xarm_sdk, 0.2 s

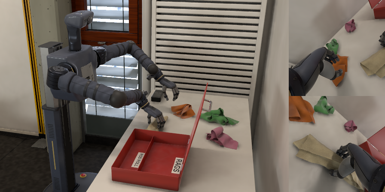R 498 118 817, 7 1 -100, 100 1 7, 51, tips 16 11 124, 21 77 125, 4 76 125, -13 74 122, -27 72 110. L 528 322 914, 17 -2 -99, -98 12 -17, 30, tips 15 -24 124, 21 -69 125, 4 -69 125, -12 -70 122, -28 -71 110. Base. Camera 1031 -1624 1747, -31 87 -38, 94 33 0
right.set_servo_cartesian([498.1, 117.7, 816.6, 176.2, -0.5, 90.7])
right.set_gripper_position(452)
right.move_thumb(15.8, 10.6, 124.1)
right.move_index(20.9, 76.9, 125.3)
right.move_middle(4.4, 76.4, 124.7)
right.move_ring(-12.6, 73.7, 121.8)
right.move_little(-27.2, 71.9, 109.5)
left.set_servo_cartesian([528.1, 322.4, 914.2, -170.1, 0.1, -96.8])
left.set_gripper_position(264)
left.move_thumb(15.4, -24.4, 124.1)
left.move_index(20.9, -69.1, 125.3)
left.move_middle(3.8, -69.5, 125.4)
left.move_ring(-12.4, -69.8, 121.6)
left.move_little(-27.6, -71.3, 109.5)
base.move(0.0, 0.0, 0.0)

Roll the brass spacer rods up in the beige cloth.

right.set_servo_cartesian([497.9, 117.0, 817.6, 173.4, -0.4, 90.7])
right.set_gripper_position(305)
right.move_thumb(16.2, 31.4, 121.2)
right.move_index(20.8, 63.0, 123.1)
right.move_middle(4.4, 70.9, 123.6)
right.move_ring(-12.5, 71.2, 121.6)
right.move_little(-27.2, 70.9, 109.5)
left.set_servo_cartesian([528.5, 322.5, 913.9, -170.1, 0.1, -96.8])
left.set_gripper_position(261)
left.move_index(20.9, -69.2, 125.3)
left.move_ring(-12.3, -69.9, 121.6)
left.move_little(-27.5, -71.3, 109.5)
